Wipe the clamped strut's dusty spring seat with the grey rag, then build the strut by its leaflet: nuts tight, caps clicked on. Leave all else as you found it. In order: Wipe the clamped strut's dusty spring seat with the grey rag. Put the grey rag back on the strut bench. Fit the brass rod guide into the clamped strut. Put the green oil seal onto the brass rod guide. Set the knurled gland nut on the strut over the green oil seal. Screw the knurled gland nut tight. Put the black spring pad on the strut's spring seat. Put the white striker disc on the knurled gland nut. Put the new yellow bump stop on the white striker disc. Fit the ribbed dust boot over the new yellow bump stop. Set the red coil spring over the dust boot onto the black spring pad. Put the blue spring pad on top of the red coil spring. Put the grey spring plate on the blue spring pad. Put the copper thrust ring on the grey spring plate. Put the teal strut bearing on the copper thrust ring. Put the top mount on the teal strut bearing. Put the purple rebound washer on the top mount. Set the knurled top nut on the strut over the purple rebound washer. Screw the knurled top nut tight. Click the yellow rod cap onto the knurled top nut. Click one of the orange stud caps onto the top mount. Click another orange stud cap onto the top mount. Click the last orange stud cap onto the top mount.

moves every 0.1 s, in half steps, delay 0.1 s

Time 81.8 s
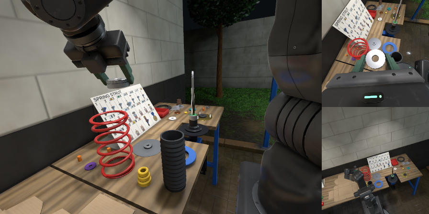C517 R477509348510571570599501486058e553422306

R559474465500500498500
R540482476
R520490488
hold
R498500500500500500500
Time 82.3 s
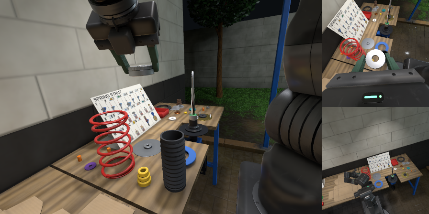C517 R490504341510571570599500486058e564421307

hold
hold
B500495500
B500487500
R503498504 B501477500
